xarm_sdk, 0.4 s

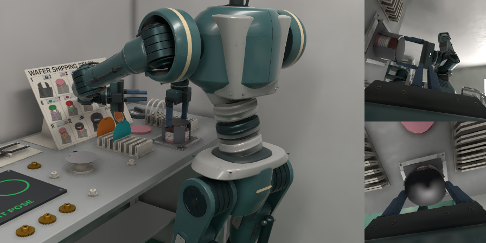R 390 -103 86, 4 1 -100, 35 -94 0, 99. L 462 -4 175, -57 -82 1, 1 1 100, 12. Base. Camera -782 848 533, 74 -61 -29, -63 -77 4
right.set_servo_cartesian([389.6, -103.2, 86.3, 179.7, -2.6, 20.7])
right.set_gripper_position(765)
left.set_servo_cartesian([462.5, -3.6, 174.6, 89.4, 0.0, -35.0])
left.set_gripper_position(93)
base.move(0.0, 0.0, 0.0)

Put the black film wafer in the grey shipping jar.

right.set_servo_cartesian([389.8, -103.1, 62.3, 179.7, -2.7, 20.7])
right.set_gripper_position(743)
left.set_servo_cartesian([462.5, -3.5, 174.6, 89.3, -0.1, -34.9])
base.move(-0.1, 0.0, 0.0)
